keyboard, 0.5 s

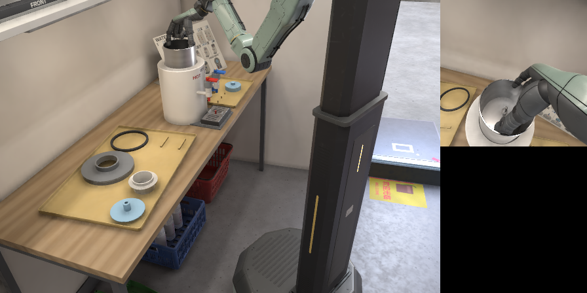R -199 540 1639, -23 94 -26, -85 -6 52, 70, tips 26 -10 148, 26 106 151, 8 52 90, -13 48 80. Base. Camera 1683, -2 55 83, 100 4 0

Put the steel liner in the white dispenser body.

> a1 f12 z27
